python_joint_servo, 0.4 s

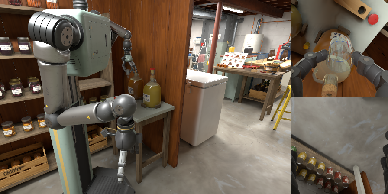R joints -14 -3 13 129 1 -115 -104, 343 -302 145, 0 0 -100, 0 100 0, 126, tips 0 -75 145, 23 74 147, 0 74 147, -23 74 147. L joints 57 138 -88 113 -61 15 52, 73 656 300, 0 -1 -100, -95 30 -1, 31, tips 0 26 145, 23 -81 144, 0 -23 146, -23 -81 144. Torso joints 785. Base. Camera 491 -758 586, -16 92 -35, 98 18 1
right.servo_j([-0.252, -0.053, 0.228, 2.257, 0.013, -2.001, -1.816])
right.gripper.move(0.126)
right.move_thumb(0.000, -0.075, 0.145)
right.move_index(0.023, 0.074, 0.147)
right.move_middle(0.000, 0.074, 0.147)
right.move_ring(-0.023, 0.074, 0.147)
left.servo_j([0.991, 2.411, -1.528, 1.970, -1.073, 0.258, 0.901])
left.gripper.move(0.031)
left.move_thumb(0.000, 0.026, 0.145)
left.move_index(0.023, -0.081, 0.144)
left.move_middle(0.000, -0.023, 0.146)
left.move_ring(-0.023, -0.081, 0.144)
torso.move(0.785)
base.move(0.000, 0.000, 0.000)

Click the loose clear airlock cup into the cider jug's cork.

left.servo_j([0.831, 2.320, -1.298, 1.687, -1.201, 0.448, 0.813])
left.gripper.move(0.016)
left.move_thumb(0.000, 0.013, 0.141)
left.move_index(0.023, -0.080, 0.145)
left.move_middle(0.000, -0.004, 0.140)
left.move_ring(-0.023, -0.080, 0.145)
